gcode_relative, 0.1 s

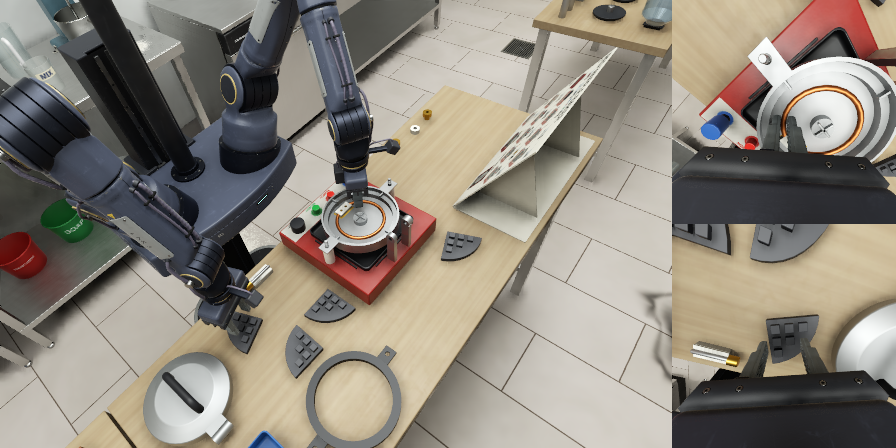R 353 -190 884, 0 1 -100, 37 -93 0, 46. L 388 185 939, 0 0 -100, 70 -72 0, 9. Base. Camera 848 -300 1692, -47 41 -78, 76 64 -12

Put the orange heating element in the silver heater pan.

T2 G91 G1 X-0.2 Y0.2 Z-0.7 A0.0 B0.2 C0.0 S24.4
